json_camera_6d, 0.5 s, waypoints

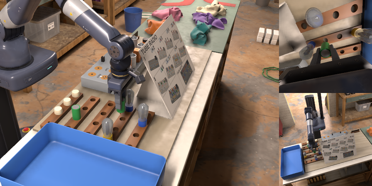R -68 36 1089, -4 82 57, -36 52 -77, 31. Base. Camera 750, 4 -82 -57
{"arm": {"position": [-0.068, 0.036, 1.089], "rotation": [0.933, 0.233, -0.275, -0.358, 0.521, -0.774], "gripper": 0.031}, "base": [0.000, 0.000, 0.000]}

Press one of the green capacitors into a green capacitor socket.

{"arm": {"position": [-0.136, -0.052, 1.108], "rotation": [0.933, 0.235, -0.273, -0.358, 0.522, -0.774], "gripper": 0.001}, "base": [0.000, 0.000, 0.000]}
